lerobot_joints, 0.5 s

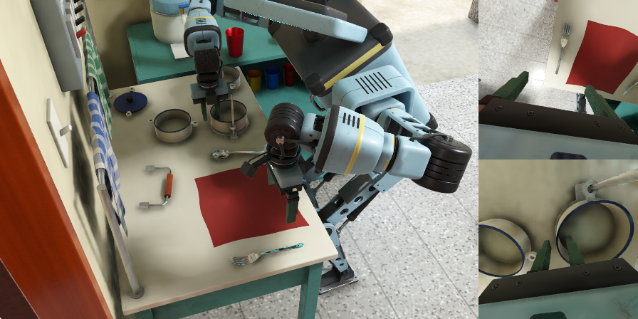R joints 138 34 -104 119 -82 79 -4, 433 -118 175, 0 0 -100, -100 5 0, 30. L joints 26 109 27 113 115 -99 31, 395 431 344, 0 0 -100, 0 -100 0, 110. Torso joints 310. Base. Camera 662 1095 1145, -18 -70 -69, -96 28 -3
{"right_j1.pos": 137.8, "right_j2.pos": 33.9, "right_j3.pos": -104.1, "right_j4.pos": 118.9, "right_j5.pos": -82.5, "right_j6.pos": 79.3, "right_j7.pos": -4.3, "right_grip.pos": 27, "left_j1.pos": 26.2, "left_j2.pos": 109.3, "left_j3.pos": 26.9, "left_j4.pos": 112.8, "left_j5.pos": 115.5, "left_j6.pos": -99.2, "left_j7.pos": 30.7, "left_grip.pos": 100, "t1.pos": 309.9, "forward.pos": 0.0, "left.pos": 0.0, "turn_left.pos": 0.0}

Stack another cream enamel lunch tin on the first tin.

{"right_j1.pos": 141.5, "right_j2.pos": 34.4, "right_j3.pos": -100.2, "right_j4.pos": 118.0, "right_j5.pos": -76.9, "right_j6.pos": 83.5, "right_j7.pos": -5.6, "right_grip.pos": 27, "left_j1.pos": 26.3, "left_j2.pos": 109.3, "left_j3.pos": 26.9, "left_j4.pos": 112.8, "left_j5.pos": 115.5, "left_j6.pos": -99.2, "left_j7.pos": 30.7, "left_grip.pos": 100, "t1.pos": 309.9, "forward.pos": 0.0, "left.pos": 0.0, "turn_left.pos": 0.0}
